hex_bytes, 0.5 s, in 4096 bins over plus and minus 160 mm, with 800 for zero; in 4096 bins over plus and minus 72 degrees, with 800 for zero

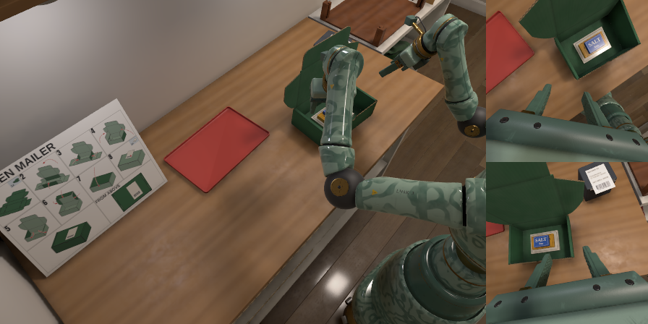R 458 771 921, -38 86 35, 70 2 71, 60. L 231 770 742, 0 97 24, 100 1 -4, 59. Base. Camera 989, 0 81 59, 100 0 0

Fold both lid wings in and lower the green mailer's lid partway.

C119E188694281A5FC758B9047274C81D9C17B976A800800800
